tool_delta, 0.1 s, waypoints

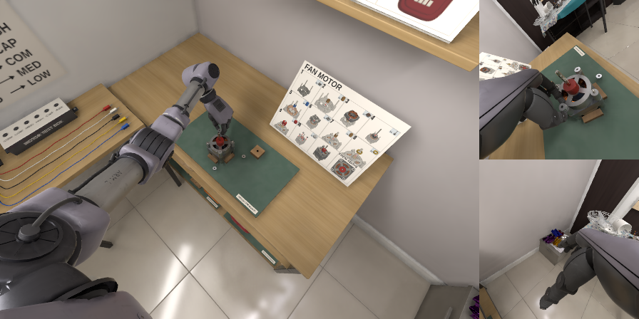R 430 587 -134, 12 94 32, 94 0 -35, 96, tips 15 -12 123, 26 105 124, 5 106 125, -16 106 122, -40 102 103. L -75 730 503, 0 100 0, -77 0 64, 6, tips 15 -32 124, 22 -60 125, 5 -45 63, -12 -43 56, -28 -40 51. Base. Head 43 63. Camera 834, 0 89 45, 100 0 0

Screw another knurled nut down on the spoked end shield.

R500500499501500500500 L500502500500500440504t500503500i500497500m500500500r500500500l501501502 B500500500 E499500
